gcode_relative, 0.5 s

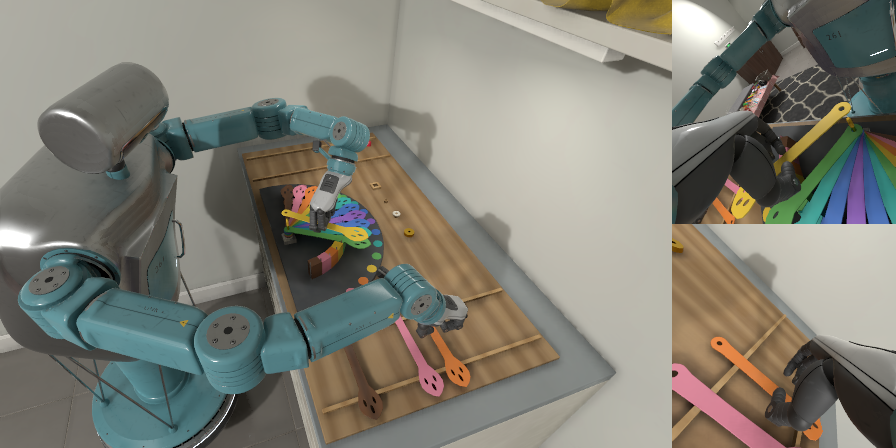R 778 -216 37, 0 0 -100, 96 27 0, 12, tips 18 28 106, 17 66 108, 6 43 74. L 552 34 111, 0 0 -100, 47 88 0, 6, tips 17 -31 106, 18 -61 107, 6 -44 70. Base. Camera 539 -632 719, 5 74 -67, 100 -6 1

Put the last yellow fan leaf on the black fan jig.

T1 G91 G1 X0.0 Y0.0 Z0.0 A0.0 B0.0 C0.0 S11.9
T2 G91 G1 X-0.1 Y0.1 Z-14.9 A0.0 B0.0 C-1.0 S5.3
